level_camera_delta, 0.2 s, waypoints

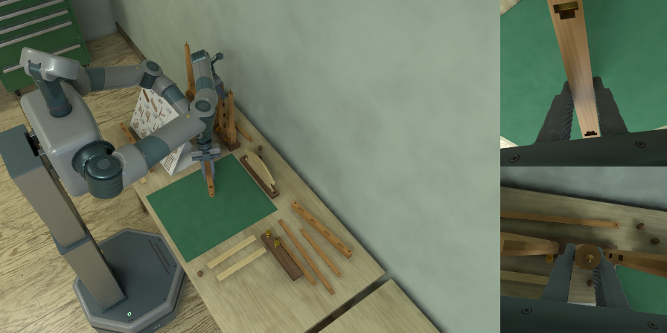R -112 1392 1466, 29 94 19, 56 0 -83, 24. L -162 1608 1138, 7 95 -31, 98 -1 20, 26. Base. Camera 2448, 1 80 60, 100 -2 0

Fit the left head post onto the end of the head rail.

R500500500500500500476 L495492530500521501475 B500500500
